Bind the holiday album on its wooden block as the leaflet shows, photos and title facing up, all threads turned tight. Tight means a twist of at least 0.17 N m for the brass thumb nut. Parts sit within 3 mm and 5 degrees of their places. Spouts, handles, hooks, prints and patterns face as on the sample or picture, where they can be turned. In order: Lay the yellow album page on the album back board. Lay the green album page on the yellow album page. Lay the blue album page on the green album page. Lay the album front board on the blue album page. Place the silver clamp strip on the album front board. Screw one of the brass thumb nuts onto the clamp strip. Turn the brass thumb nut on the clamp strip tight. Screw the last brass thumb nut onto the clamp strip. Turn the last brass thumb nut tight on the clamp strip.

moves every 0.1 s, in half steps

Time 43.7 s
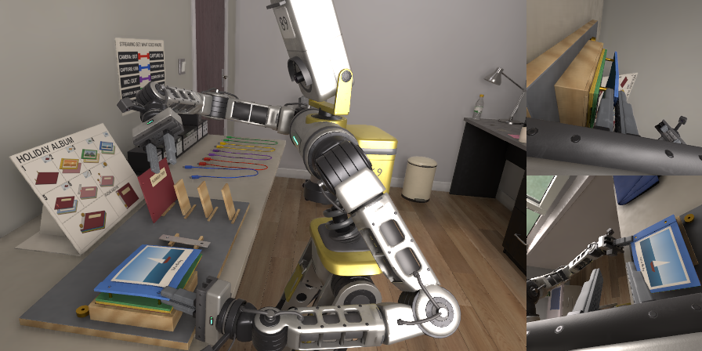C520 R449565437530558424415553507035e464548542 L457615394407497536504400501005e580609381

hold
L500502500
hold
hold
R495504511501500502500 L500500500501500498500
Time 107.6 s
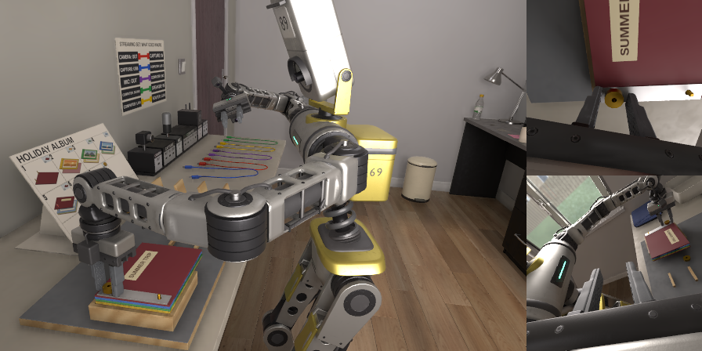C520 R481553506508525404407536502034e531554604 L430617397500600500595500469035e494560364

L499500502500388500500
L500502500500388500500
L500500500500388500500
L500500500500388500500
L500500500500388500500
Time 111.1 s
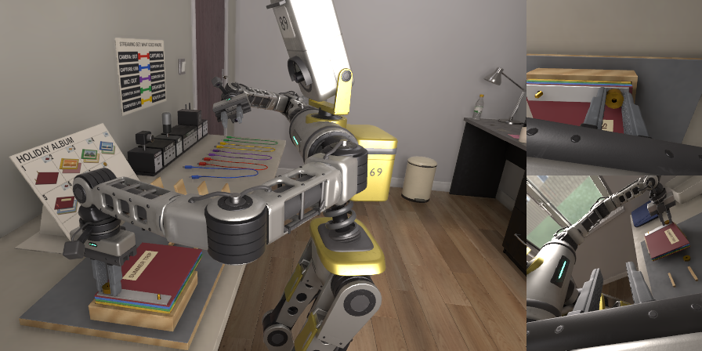C520 R481553506508525404407536502034e531554604 L430617397500600500410500543023e494562364

L500500500500600500500
L500500500500600500500
L500500500500600500500
L500500500500600500500e500494500
L500500500500600500500
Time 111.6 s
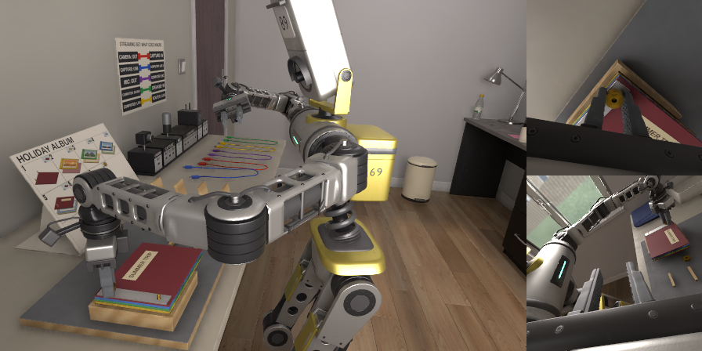C520 R481553506508525404407536502034e531554604 L430617397500600500469500595023e494561364

L502500501500600500500
L502500501500600500500
L500500500500594500500
L500500500500560500500
L500500500500524500500
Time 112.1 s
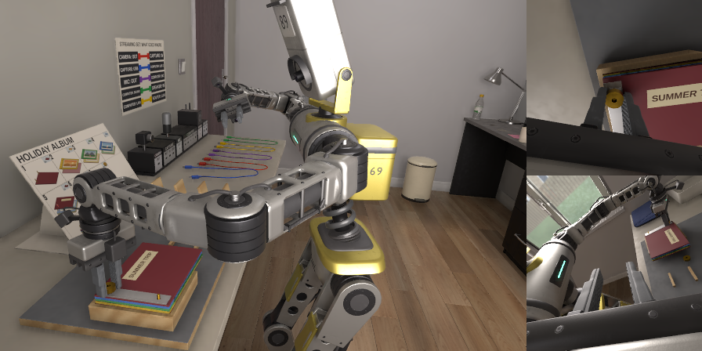C520 R481553506508525404407536502034e531553604 L430617397500600500553500585023e494561364

hold
hold
L502500499500534500500
L502500499500566500500
L502500499500578500500
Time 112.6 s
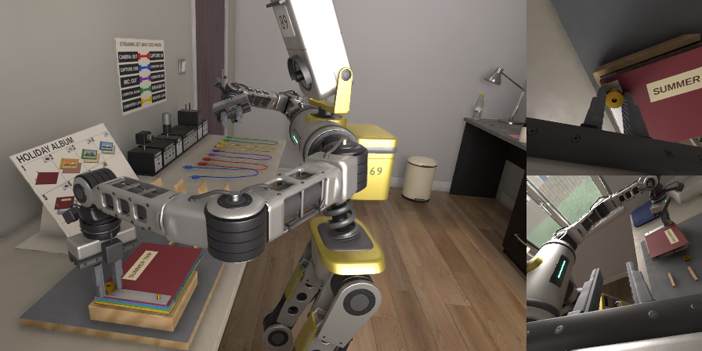C520 R481554506508525404407536502034e531553604 L430617397500600500572500570023e494561364

L502500501500574500500
L502500501500548500500
L502500501500520500500
hold
hold
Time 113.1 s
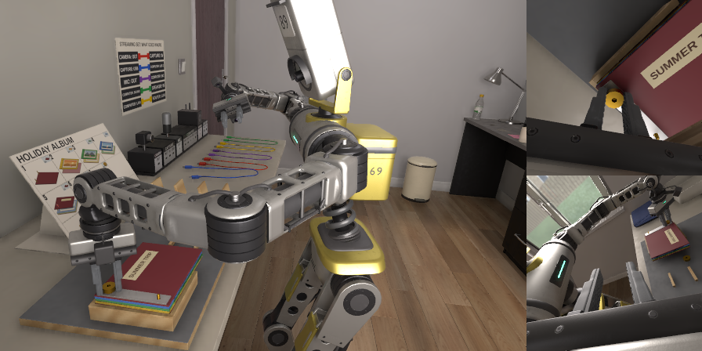C520 R481553506508525404407536502034e531553604 L430617397500600500591500542023e494561364

L502500499501504498521
hold
L500498500500502500500
hold
L500496500
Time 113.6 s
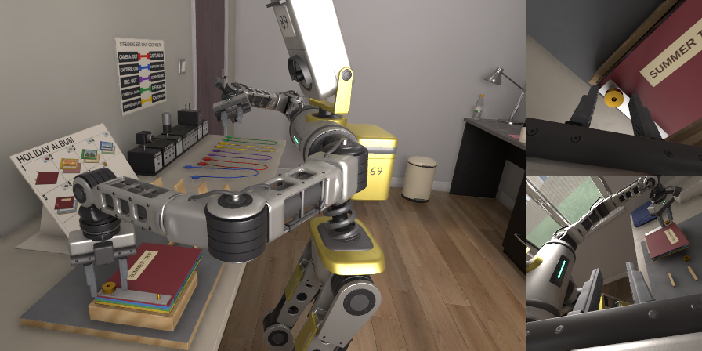C520 R481553506508525404407536502034e531553604 L430617397500600500592500540044e494561364

L500488500
L500482500
L500480500
L500486500
hold
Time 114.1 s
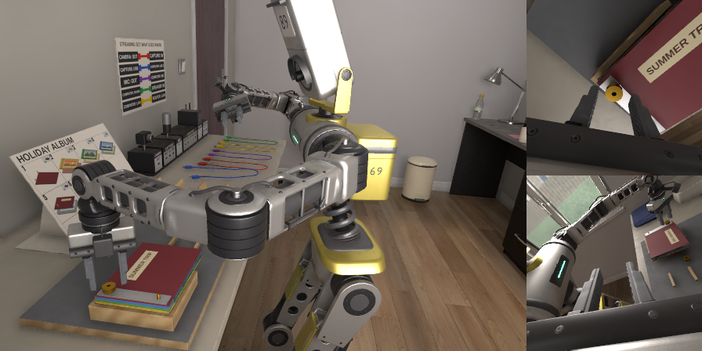C520 R481553506508525404407536502034e531553604 L430613397500600500592500540044e494560363

hold
hold
L500496500500496500500
L499492502500490500500
L501488504500482500500
L502488509500476500500e498490501
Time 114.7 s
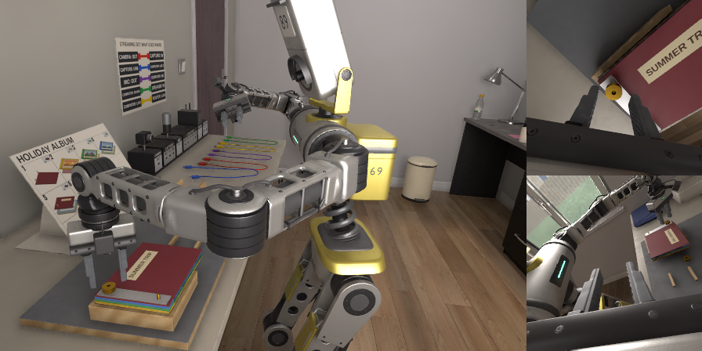C520 R481553506508525404407536502034e531553604 L430612397500600500588500547044e494559364

L503488518500470500500e495486503
L505492526500464500500e491496508
L505496533500462500500e491500508
L507498535500464500500
L506500537500464500500
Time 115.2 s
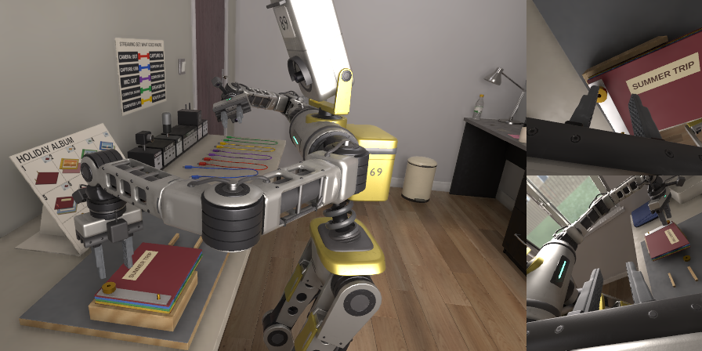C520 R481553506508525404407536502034e531554604 L431610404500600500569500572044e492558365

L506500537500462500500
L508500538500462500500
L508500538500462500500
L505500539500462500500
L505500539500462500500
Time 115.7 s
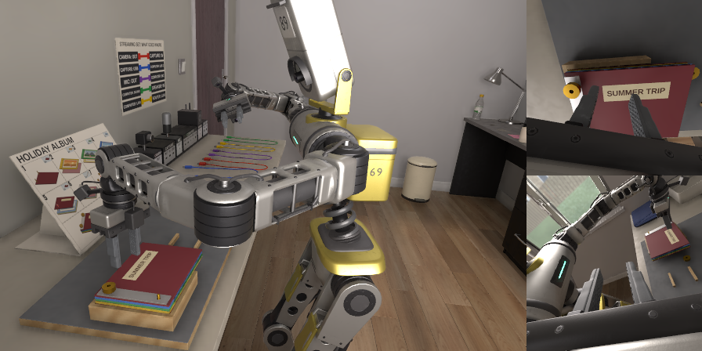C520 R481553506508525404407536502034e531554604 L433610415500600500540500592044e488558369

L508500538500464500500
L508500538500464500500
L506500537500462500500
L506500537500462500500
L506500537500462500500
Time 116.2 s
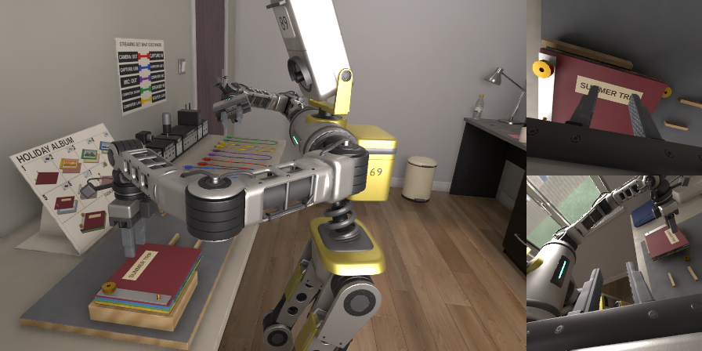C520 R481553506508525404407536502034e531554604 L434610424500600500510500599044e485558373

L506500537500462500500
L505500539500464500500
L508500538500464500500
L508500538500462500500
L506500537502462501500
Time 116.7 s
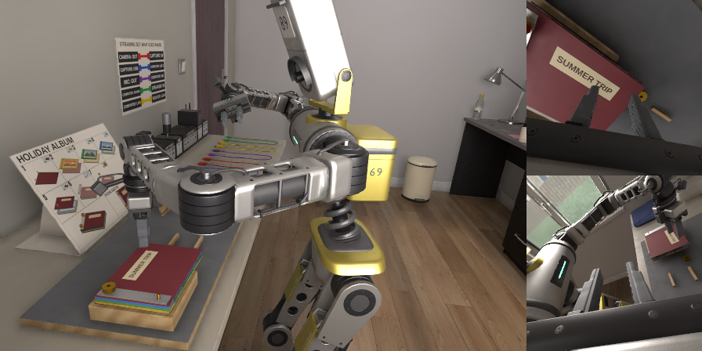C520 R481553506508525404407536502034e531554604 L436610435500600499472500596044e481559379

L506500537502462501500
L506502537501462498500
L507506535501464498500e487498523
L507510535500464500500e487496523
L507514533500464500500e490504520
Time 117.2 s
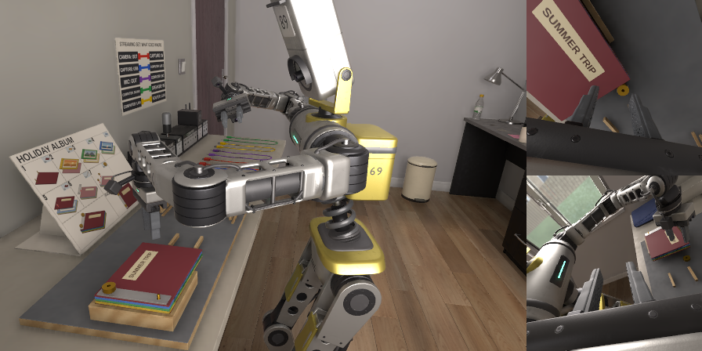C520 R481553506508525404407536502034e531554604 L438611445500600500441500581044e477559384

L506516531500464500500
L504518528500464500500
L504524522500464500500
L502526515500464500500
L500528508500464500500
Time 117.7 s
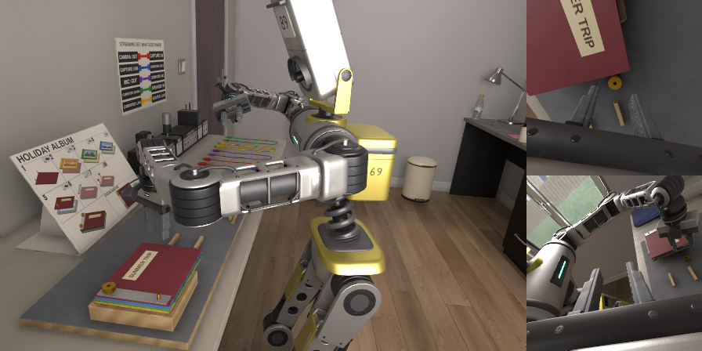C520 R481553506508525404407536502034e531554604 L439617451500600500418500557044e475562389

L501532504500468500500
L502534501500474500500
L500534500500482500500
L500530500500490500500
L500522500500496500500
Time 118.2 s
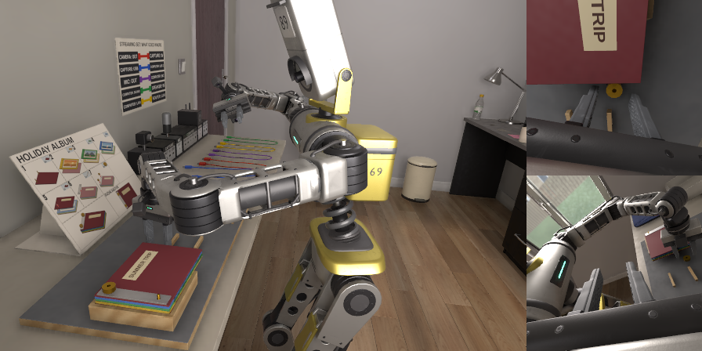C520 R481553506508525404407536502034e531554604 L439625452500600500408500538044e476566390

L500516500
hold
hold
hold
L500504500
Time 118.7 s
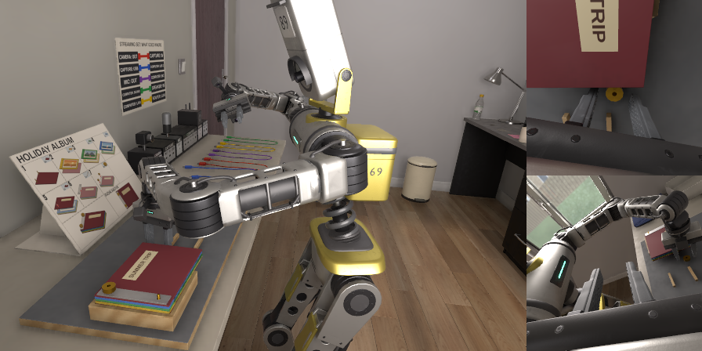C520 R481553506508525404407536502034e531554604 L439627452500600500407500538044e476567390

L500510500
L500514500
L500516500
L500514500
L500510500
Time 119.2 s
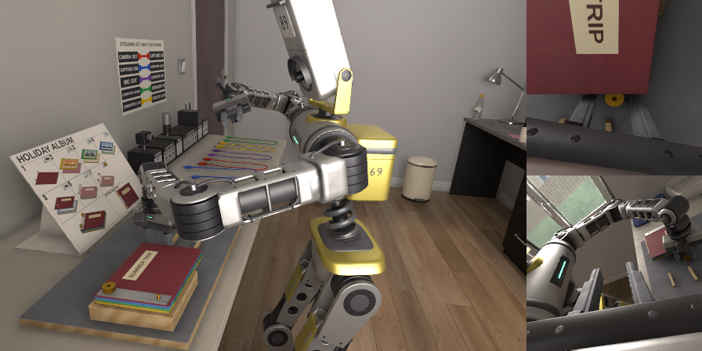C520 R481553506508525404407536502034e531554604 L439631452500600500407500538044e476569390

L500506500
hold
hold
L498498499500500500460
L498498499500500500460
